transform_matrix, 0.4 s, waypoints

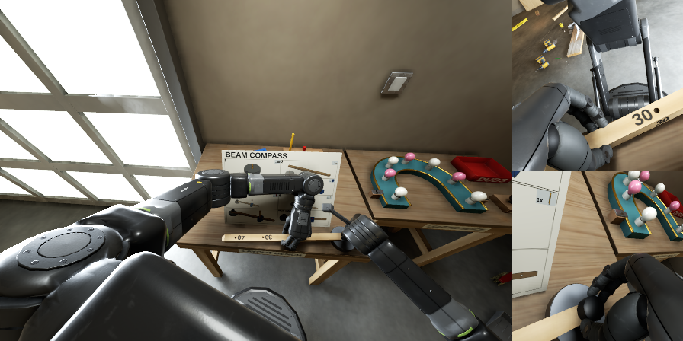R 426 -157 60, 0 0 -100, 92 -38 1, 27, tips 16 25 124, 24 67 126, 6 67 126, -10 43 57, -22 42 51. L 330 42 38, -13 25 -96, 91 42 -1, 18, tips 15 -30 124, 23 -63 125, 5 -63 125, -10 -43 56, -22 -42 51. Base. Head 25 47. Camera 65 33 657, 62 29 -73, 42 -91 0
right matrix: 0.383 0.924 0.005 0.426 0.924 -0.383 -0.004 -0.157 -0.002 0.006 -1.000 0.060; gripper: 0.027; thumb: 0.016 0.025 0.124; index: 0.024 0.067 0.126; middle: 0.006 0.067 0.126; ring: -0.010 0.043 0.057; little: -0.022 0.042 0.051
left matrix: -0.397 0.909 -0.127 0.330 0.875 0.417 0.245 0.042 0.276 -0.014 -0.961 0.038; gripper: 0.018; thumb: 0.015 -0.030 0.124; index: 0.023 -0.063 0.125; middle: 0.005 -0.063 0.125; ring: -0.010 -0.043 0.056; little: -0.022 -0.042 0.051
base: 0.000 0.000 0.000
head: 0.436 0.821

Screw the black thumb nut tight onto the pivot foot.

right matrix: -0.028 1.000 0.004 0.427 1.000 0.028 -0.002 -0.157 -0.002 0.004 -1.000 0.060; gripper: 0.037; thumb: 0.016 0.020 0.124; index: 0.024 0.073 0.126; middle: 0.007 0.073 0.126; ring: -0.010 0.042 0.059; little: -0.021 0.042 0.052
left matrix: -0.397 0.909 -0.128 0.330 0.875 0.416 0.247 0.042 0.278 -0.013 -0.960 0.038; gripper: 0.004; thumb: 0.017 -0.054 0.115; index: 0.022 -0.051 0.120; middle: 0.005 -0.052 0.121; ring: -0.011 -0.042 0.056
